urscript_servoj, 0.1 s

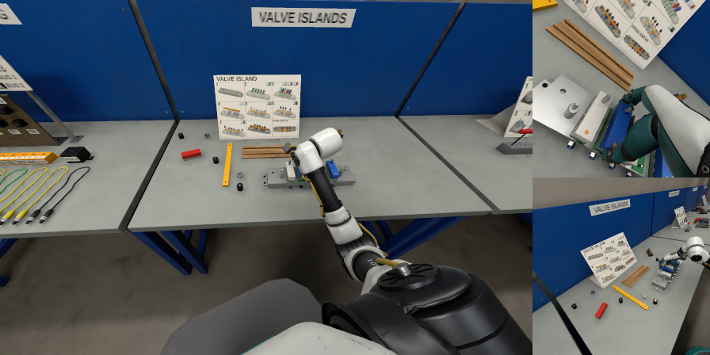R joints 20 26 115 13 -96 25, 492 -368 74, -1 0 -100, 94 -33 -1, 79, tips 15 1 125, 23 95 126, 6 95 126, -10 43 56, -22 42 51. Torso joints 332. Base. Head -23 46. Camera 88 -36 571, 61 -27 -74, -39 -92 2
servoj([0.3414, 0.4590, 1.9992, 0.2351, -1.6758, 0.4365])
rq_move(46)
set_thumb([0.015, 0.001, 0.125])
set_index([0.023, 0.095, 0.126])
set_middle([0.006, 0.095, 0.126])
set_ring([-0.010, 0.043, 0.056])
set_little([-0.022, 0.042, 0.051])
set_torso([0.332])
set_base([0.000, 0.000, 0.0000])
set_head([-0.4016, 0.7949])

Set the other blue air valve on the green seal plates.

servoj([0.3306, 0.4541, 1.9966, 0.2279, -1.6631, 0.4357])
rq_move(85)
set_thumb([0.016, 0.027, 0.125])
set_index([0.022, 0.082, 0.127])
set_middle([0.006, 0.083, 0.125])
set_little([-0.021, 0.041, 0.052])
set_base([0.000, 0.000, -0.0003])
